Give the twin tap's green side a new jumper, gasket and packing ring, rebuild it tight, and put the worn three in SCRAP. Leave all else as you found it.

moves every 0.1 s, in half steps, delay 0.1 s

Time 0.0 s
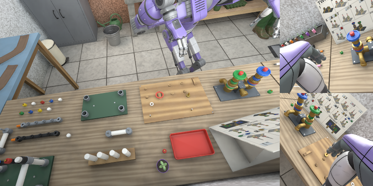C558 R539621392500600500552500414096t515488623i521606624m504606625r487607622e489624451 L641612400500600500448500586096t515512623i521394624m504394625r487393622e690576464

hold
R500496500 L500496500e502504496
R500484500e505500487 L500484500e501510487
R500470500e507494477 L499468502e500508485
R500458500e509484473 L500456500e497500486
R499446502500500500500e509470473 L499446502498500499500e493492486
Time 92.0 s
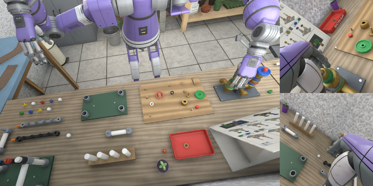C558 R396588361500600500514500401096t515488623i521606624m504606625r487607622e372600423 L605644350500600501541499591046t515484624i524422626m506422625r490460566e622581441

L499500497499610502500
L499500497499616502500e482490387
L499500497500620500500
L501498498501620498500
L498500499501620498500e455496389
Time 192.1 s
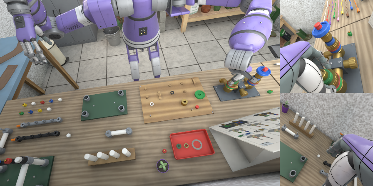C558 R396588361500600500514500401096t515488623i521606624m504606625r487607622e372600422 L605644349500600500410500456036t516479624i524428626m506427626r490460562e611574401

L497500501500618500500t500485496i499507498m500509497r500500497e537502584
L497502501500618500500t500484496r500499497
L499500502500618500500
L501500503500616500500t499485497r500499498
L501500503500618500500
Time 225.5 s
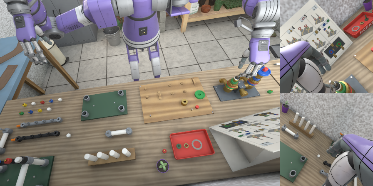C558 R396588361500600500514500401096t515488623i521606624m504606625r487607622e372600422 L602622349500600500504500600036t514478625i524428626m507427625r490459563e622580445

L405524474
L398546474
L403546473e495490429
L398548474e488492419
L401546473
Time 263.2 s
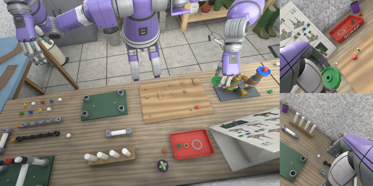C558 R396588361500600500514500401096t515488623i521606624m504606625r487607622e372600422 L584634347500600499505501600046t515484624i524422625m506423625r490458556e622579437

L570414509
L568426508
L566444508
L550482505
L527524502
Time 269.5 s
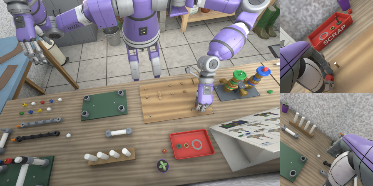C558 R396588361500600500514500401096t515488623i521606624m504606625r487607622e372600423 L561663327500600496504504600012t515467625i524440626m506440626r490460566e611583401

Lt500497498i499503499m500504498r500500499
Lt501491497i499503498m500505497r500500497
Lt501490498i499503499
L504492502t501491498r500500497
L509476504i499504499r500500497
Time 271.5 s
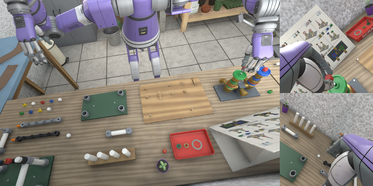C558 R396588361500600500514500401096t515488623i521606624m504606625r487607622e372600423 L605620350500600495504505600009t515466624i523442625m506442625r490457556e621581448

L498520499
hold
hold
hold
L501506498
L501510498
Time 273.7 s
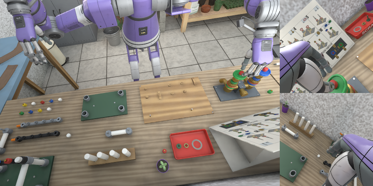C558 R396588361500600500514500401096t515488623i521606624m504606625r487607622e372600423 L605622347500600500504500600020t515471624i524436626m506436626r490458559e622580445

L500512489m500499500r500501505
L501514498
L500518500
L502522501502500501500
L502526501
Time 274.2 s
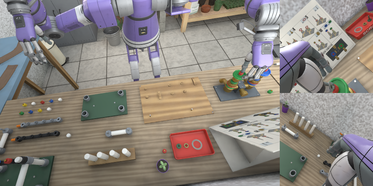C558 R396588361500600500514500401096t515488623i521606624m504606625r487607622e372600423 L605624344500600499504501600021t515471624i524435626m506435626r490460565e622579442

L502530501
Lt501500501
L504530502t501501501
hold
Lt500504502
hold
Lt499506502
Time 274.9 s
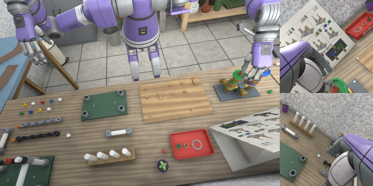C558 R395588361501600500514500401096t515488623i521606624m504606625r487607622e372600423 L604624344500600500504500600017t516467623i524435626m506435626r490460565e622579441

Lt499508502
hold
Lt499509502
Lt499510502
hold
L505526504t499513503i500497500m500498500r500500501
L505514504t499520502i500492500m500492500
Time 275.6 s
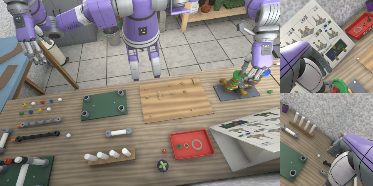C558 R395588361501600500514500401096t515488623i521606624m504606625r487607622e372600423 L604624344500600500504500600018t516468623i524435626m506435626r490460565e622579441

L504498506t499528501i500487500m500487500
L503480510t499536499i500484500m500484500
L497460512t499527497
L488450519t500501499
L480454527t500490501
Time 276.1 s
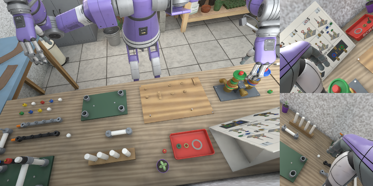C558 R396588361500600500514500401096t515488623i521606624m504606625r487607622e372600423 L604619346500600500504500600072t515504623i524417626m506417626r490460566e622579442

L473460539t500488501
L467466549m500499500
L458468561
L456468566
L455468568
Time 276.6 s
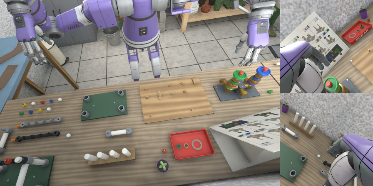C558 R396588361500600500514500401096t515488623i521606624m504606625r487607622e372600423 L596609358500600500504500600060t515491624i524416626m506416626r490460566e621580449

L457472562e492520529
L466490547
L480510528
L491512511
L497506503
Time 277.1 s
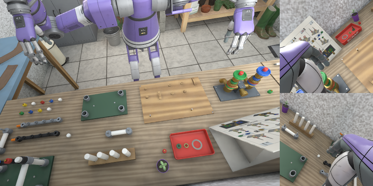C558 R396588361500600500514500401096t515488623i521606624m504606625r487607622e372600423 L588605369500600500504500600060t515491624i524416626m506416626r490460566e620584456

hold
hold
hold
hold
hold
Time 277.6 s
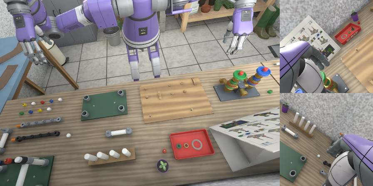C558 R396588361500600500514500401096t515488623i521606624m504606625r487607622e372600423 L587606370500600500504500600060t515491624i524416626m506416626r490460566e620585457

hold
hold
hold
hold
hold
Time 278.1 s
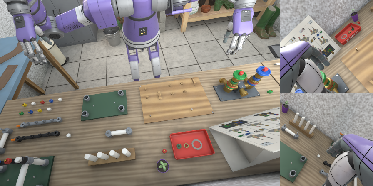C558 R396588361500600500514500401096t515488623i521606624m504606625r487607622e372600423 L587606370500600500504500600060t515491624i524416626m506416626r490460566e620585457

done
